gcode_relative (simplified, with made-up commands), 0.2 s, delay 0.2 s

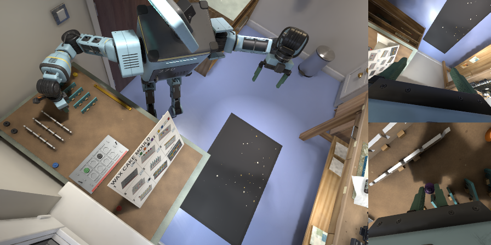R 107 -626 898, 1 0 -100, -94 -34 -1, 24. L 402 325 1279, 29 -17 -94, 51 86 0, 110. Base. Camera 746 -341 1974, -32 28 -90, 32 93 18

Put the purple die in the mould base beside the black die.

T1 G91 G1 X40.1 Y22.6 Z1.0 A0.0 B-0.3 C-1.7 S14.4
